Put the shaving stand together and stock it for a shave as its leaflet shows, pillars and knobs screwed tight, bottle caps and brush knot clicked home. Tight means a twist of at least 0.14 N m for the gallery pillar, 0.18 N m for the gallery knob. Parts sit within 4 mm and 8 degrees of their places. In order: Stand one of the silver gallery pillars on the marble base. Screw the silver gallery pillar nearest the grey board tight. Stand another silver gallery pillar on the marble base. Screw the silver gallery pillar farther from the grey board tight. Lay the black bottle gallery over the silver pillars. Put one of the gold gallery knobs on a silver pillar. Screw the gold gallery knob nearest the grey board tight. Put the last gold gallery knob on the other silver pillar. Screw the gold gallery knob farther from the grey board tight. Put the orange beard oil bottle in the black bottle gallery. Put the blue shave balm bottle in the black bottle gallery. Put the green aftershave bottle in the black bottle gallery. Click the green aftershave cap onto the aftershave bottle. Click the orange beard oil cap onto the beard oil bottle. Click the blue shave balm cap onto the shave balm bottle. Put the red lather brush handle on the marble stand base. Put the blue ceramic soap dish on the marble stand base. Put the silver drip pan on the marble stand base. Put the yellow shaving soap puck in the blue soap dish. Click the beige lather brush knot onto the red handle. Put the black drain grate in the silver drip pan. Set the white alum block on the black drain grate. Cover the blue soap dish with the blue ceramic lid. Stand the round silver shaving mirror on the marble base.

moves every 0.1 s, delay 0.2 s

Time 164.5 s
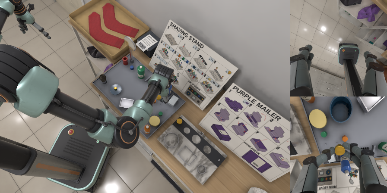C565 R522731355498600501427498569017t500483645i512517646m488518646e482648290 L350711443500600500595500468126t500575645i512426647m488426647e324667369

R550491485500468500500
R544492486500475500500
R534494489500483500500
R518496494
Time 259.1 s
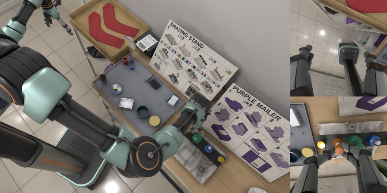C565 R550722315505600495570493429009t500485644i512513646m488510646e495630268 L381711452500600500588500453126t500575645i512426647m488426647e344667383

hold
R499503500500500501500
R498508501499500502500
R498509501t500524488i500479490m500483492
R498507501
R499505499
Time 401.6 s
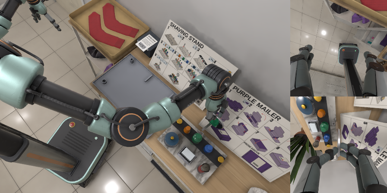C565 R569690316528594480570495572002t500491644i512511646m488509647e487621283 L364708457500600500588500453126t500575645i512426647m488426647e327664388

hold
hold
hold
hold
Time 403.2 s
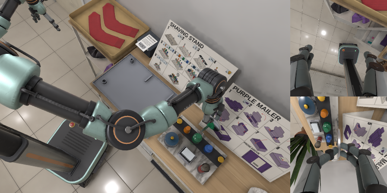C565 R568692315528594480569495572001t500492644i512511646m488509646e486623284 L363708457500600500588500453126t500575645i512426647m488426647e327664388

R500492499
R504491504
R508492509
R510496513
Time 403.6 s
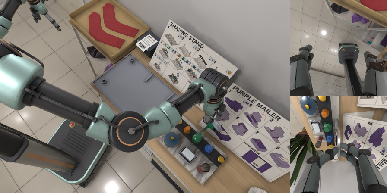C565 R569690314526594480570496572002t500491644i512511646m488509646e487622284 L365708457500600500588500453126t500575645i512426647m488426647e327664388

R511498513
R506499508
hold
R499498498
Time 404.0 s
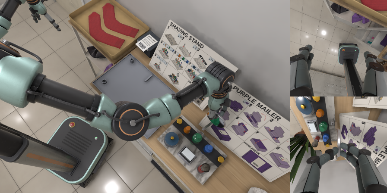C565 R573689320526595480570496572002t500491644i512511646m488509646e488626294 L364708457500600500588500453126t500575645i512426647m488426647e327664388

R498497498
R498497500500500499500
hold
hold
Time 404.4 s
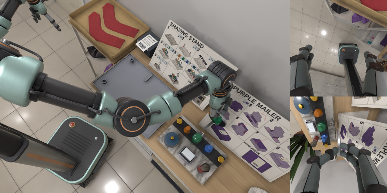C565 R574689319526594480570496572002t500491644i512511646m488509646e488626294 L364708457500600500588500453126t500575645i512426647m488426647e327664388

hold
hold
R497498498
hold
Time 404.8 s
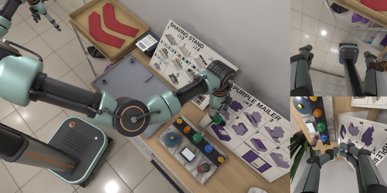C565 R574690320527594480569496572002t500491644i512511646m488509646e488626294 L364708457500600500588500453126t500575645i512426647m488426647e327664388

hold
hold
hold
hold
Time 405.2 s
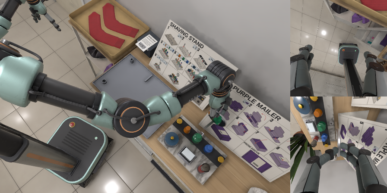C565 R574689320527594480569496572002t500491644i512511646m488509646e488626294 L364708457500600500588500453126t500575645i512426647m488426647e327664388

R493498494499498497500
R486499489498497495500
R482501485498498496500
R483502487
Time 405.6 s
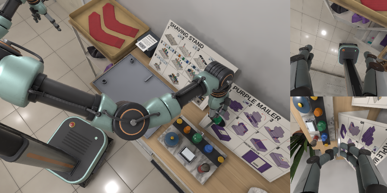C565 R572690318531593479568494573002t500491644i512511646m488509646e487624287 L364708457500600500588500453126t500575645i512426647m488426647e327664388

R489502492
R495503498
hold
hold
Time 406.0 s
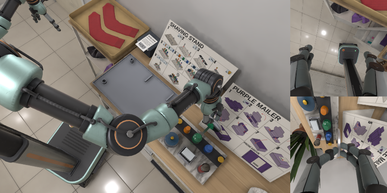C565 R567691314532592479567494574002t500491644i512511646m488509646e486620280 L364708457500600500588500453126t500575645i512426647m488426647e327664388

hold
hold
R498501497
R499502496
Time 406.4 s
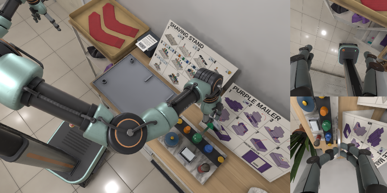C565 R567691315532592479567494574002t500491644i512511646m488509646e486621280 L364708457500600500588500453126t500575645i512426647m488426647e327664388

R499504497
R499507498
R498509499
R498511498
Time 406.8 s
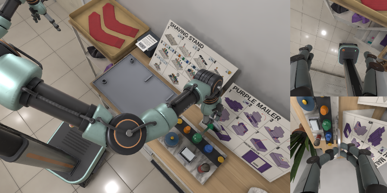C565 R568692314532592479567494574002t500492644i512511646m488510646e486621281 L364708457500600500588500453126t500575645i512426647m488426647e327664388

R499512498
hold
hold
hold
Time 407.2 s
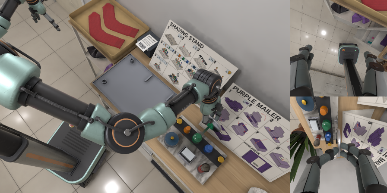C565 R567692314533592479567493574001t500492644i512511646m488510646e486622281 L363708457500600500588500453126t500575645i512426647m488426647e327664388

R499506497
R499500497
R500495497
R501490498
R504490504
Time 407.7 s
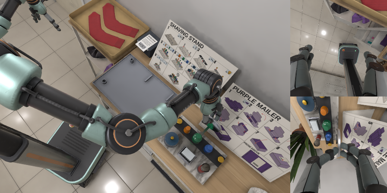C565 R568691314532592479567494574002t500492644i512511646m488510647e486620280 L364708457500600500588500453126t500575645i512426647m488426647e327664388

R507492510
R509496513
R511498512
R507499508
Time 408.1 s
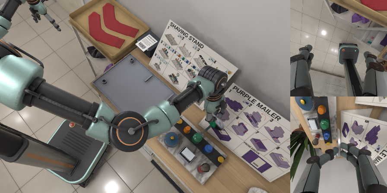C565 R571689317531593479567494574002t500492644i512511646m488510647e487624286 L364708457500600500588500453126t500575645i512426647m488426647e327664388

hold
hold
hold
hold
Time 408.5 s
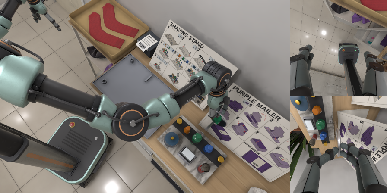C565 R574690319531592479567494574002t500492644i512511646m488510647e487626290 L364708457500600500588500453126t500575645i512426647m488426647e327664388

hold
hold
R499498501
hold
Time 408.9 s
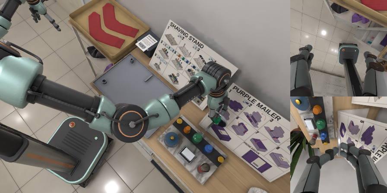C565 R573689319532592479567494574002t500492644i512511646m488510647e487626290 L364708457500600500588500453126t500575645i512426647m488426647e327664388

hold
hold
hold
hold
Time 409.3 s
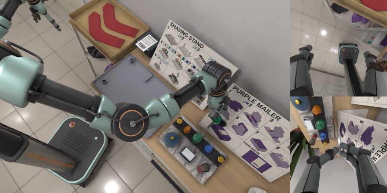C565 R574689319532592479567494574002t500492644i512511646m488510647e487626291 L364708457500600500588500453126t500575645i512426647m488426647e327664388

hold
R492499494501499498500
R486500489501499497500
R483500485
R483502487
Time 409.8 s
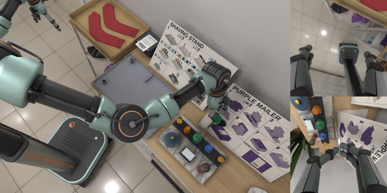C565 R572690318533592479567493574002t500492644i512511646m488510647e486623284 L364708457500600500588500453126t500575645i512426647m488426647e327664388

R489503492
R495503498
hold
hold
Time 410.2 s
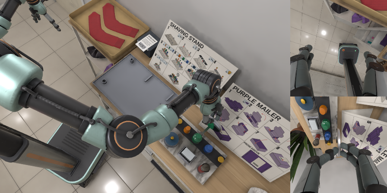C565 R567691314534592480566491574002t500492644i512511646m488510647e486618278 L364708457500600500588500453126t500575645i512426647m488426647e327664388

hold
hold
R499500497500499500500
R500502497500499501500
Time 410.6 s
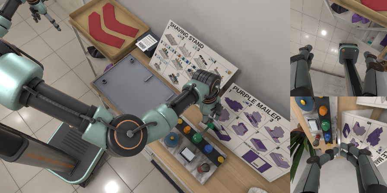C565 R567691314534592480567492574002t500492644i512511646m488510647e486619278 L364708457500600500588500453126t500575645i512426647m488426647e327664388

R499504498
R498506499
R498509499
R499511498
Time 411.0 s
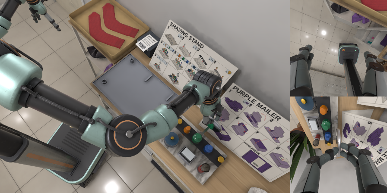C565 R567692314534592480566492575002t500492644i512511646m488510647e486619279 L364708457500600500588500453126t500575645i512426647m488426647e327664388

hold
hold
hold
R500505497
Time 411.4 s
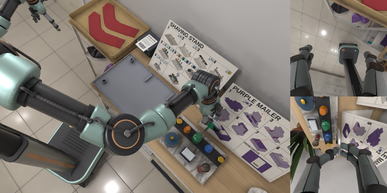C565 R567692314535592480566492575001t500492644i512511646m488510646e486620279 L363708457500600500588500453126t500575645i512426647m488426647e327664388

R500499497
R500494497
R500490499
R504490504
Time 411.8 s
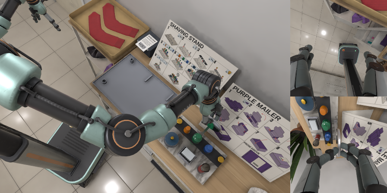C565 R567691314534592480566492575002t500492644i512511646m488510647e486618278 L364708457500600500588500453126t500575645i512426647m488426647e327664388

R507492509
R510496513
R511498513
R506499508
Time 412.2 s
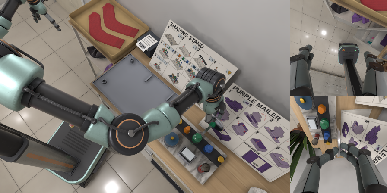C565 R571689316533592480566492575002t500492644i512511646m488510647e487623284 L364708457500600500588500453126t500575645i512426647m488426647e327664388

hold
hold
hold
hold
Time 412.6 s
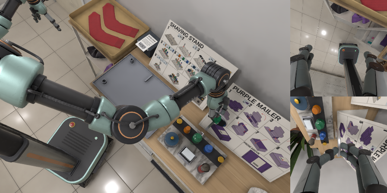C565 R573689319533592480566493575002t500492644i512511646m488510647e487625288 L364708457500600500588500453126t500575645i512426647m488426647e327664388

hold
hold
hold
hold
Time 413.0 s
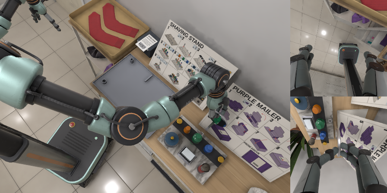C565 R573689319533592480566492575002t500492644i512511646m488510647e487625288 L364708457500600500588500453126t500575645i512426647m488426647e327664388

R498498499
hold
hold
hold
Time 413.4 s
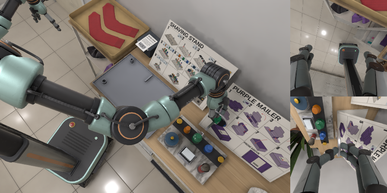C565 R573689319533592480566492575002t500492644i512511646m488510647e487625288 L364708457500600500588500453126t500575645i512426647m488426647e327664388

hold
hold
R493499495500499499500
R487499490501498499500
R484501486501498499500
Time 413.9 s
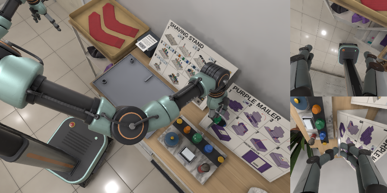C565 R573689319534592480566492575002t500492644i512511646m488510647e486624287 L364708457500600500588500453126t500575645i512426647m488426647e327664388

R485502487
R490503492500500500500
R495502498
R498501501
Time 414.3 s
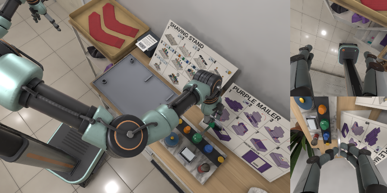C565 R568691314535592481564491576002t500492644i512511646m488510647e486617277 L364708457500600500588500453126t500575645i512426647m488426647e327664388

hold
hold
hold
hold
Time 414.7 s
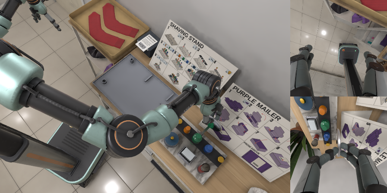C565 R568692315535592481564491576002t500492644i512511646m488510647e486618278 L364708457500600500588500453126t500575645i512426647m488426647e327664388

hold
R498498499
hold
hold
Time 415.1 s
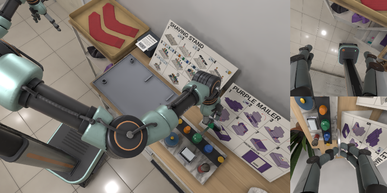C565 R568692314535592481564491576002t500492644i512511646m488510647e486618278 L364708457500600500588500453126t500575645i512426647m488426647e327664388

hold
R498498498
R499499498
R499501499
R498503500
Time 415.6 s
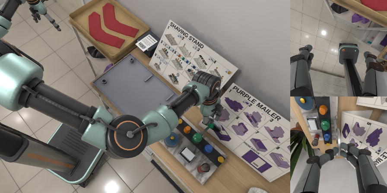C565 R568692314535592481564491576002t500492644i512511646m488510647e486618278 L364708457500600500588500453126t500575645i512426647m488426647e327664388

R498504500
R498504499
R498502499500500500500
hold
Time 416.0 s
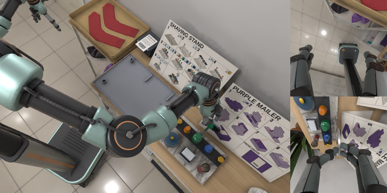C565 R568694314535592481564491576002t500492644i512511646m488510647e485620279 L364708457500600500588500453126t500575645i512426647m488426647e327664388

hold
hold
R498500499
R498503499
R498505500
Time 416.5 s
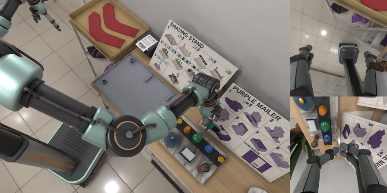C565 R568695314535592481564491576002t500492644i512511646m488510647e485621279 L364708457500600500588500453126t500575645i512426647m488426647e327664388

R498505500
R498506499
R498506499
R499505499
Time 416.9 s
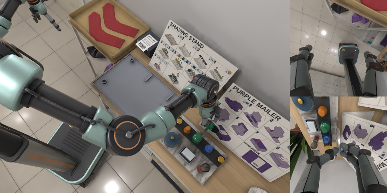C565 R568698314534592481564491576002t500492644i512511646m488510647e484624280 L364708457500600500588500453126t500575645i512426647m488426647e327664388

R499503499
R498504499
hold
hold
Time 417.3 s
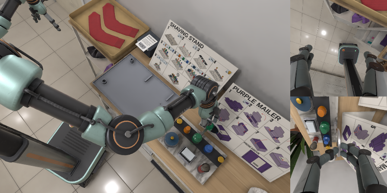C565 R568699314535592481564491576002t500492644i512511646m488510647e484625281 L364708457500600500588500453126t500575645i512426647m488426647e327664388

hold
R498496498
R498488498
R499482499
R498479500
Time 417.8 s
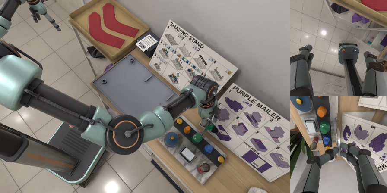C565 R568698314535592481564491576002t500492644i512511646m488510647e484623280 L364708457500600500588500453126t500575645i512426647m488426647e327664388

R497479499
R498479500
R503487504
R509494509
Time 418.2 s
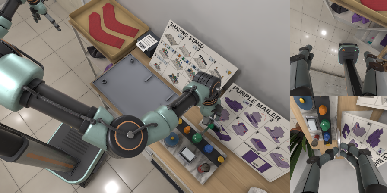C565 R568691314535592481564491576002t500492644i512511646m488510647e487616277 L364708457500600500588500453126t500575645i512426647m488426647e327664388

R512499513
R512498513
R506498508
hold
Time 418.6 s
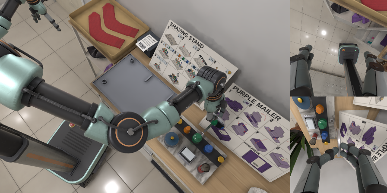C565 R572689318534592481564491576002t500492644i512511646m488510647e487624286 L364708457500600500588500453126t500575645i512426647m488426647e327664388

hold
hold
hold
hold
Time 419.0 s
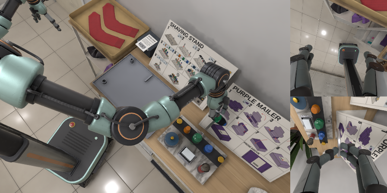C565 R573689320534592481564491576002t500492644i512511646m488510647e487624287 L364708457500600500588500453126t500575645i512426647m488426647e327664388

R499499501
hold
hold
hold
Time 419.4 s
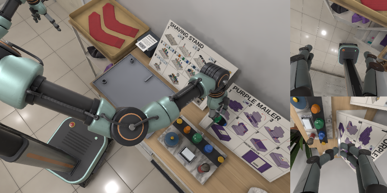C565 R574689320534592481564491576002t500492644i512511646m488510647e487625288 L364708457500600500588500453126t500575645i512426647m488426647e327664388

hold
hold
hold
R493499494
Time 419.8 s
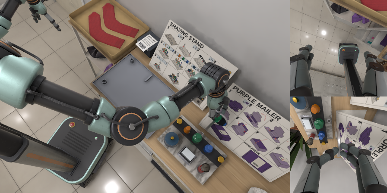C565 R574689320535592481564491576002t500492644i512511646m488510647e487625288 L364708457500600500588500453126t500575645i512426647m488426647e327664388

R487500488
R484500485
R484502486
R489503491
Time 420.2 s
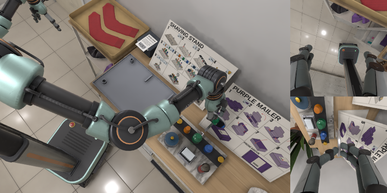C565 R570690316535592481564491576002t500492644i512511646m488510647e486620281 L364708457500600500588500453126t500575645i512426647m488426647e327664388

R495502497
R498500501
hold
hold
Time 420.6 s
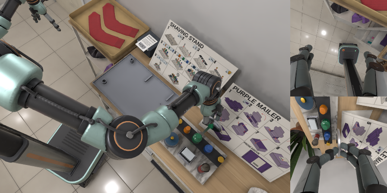C565 R568691314535592481564491576002t500492644i512511646m488510647e486618278 L364708457500600500588500453126t500575645i512426647m488426647e327664388

hold
hold
hold
R498498499
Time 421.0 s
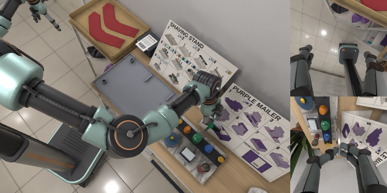C565 R568691314535592481564491576002t500492644i512511646m488510647e486617278 L364708457500600500588500453126t500575645i512426647m488426647e327664388

R498498499
hold
hold
hold
R498500498
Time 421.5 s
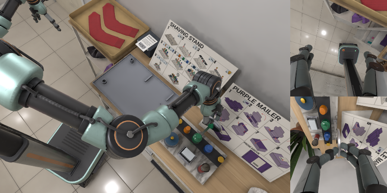C565 R568691314535592481564491576002t500492644i512511646m488510647e486617277 L364708457500600500588500453126t500575645i512426647m488426647e327664388

R498502499
R498504499
R498504500
R498504500
hold
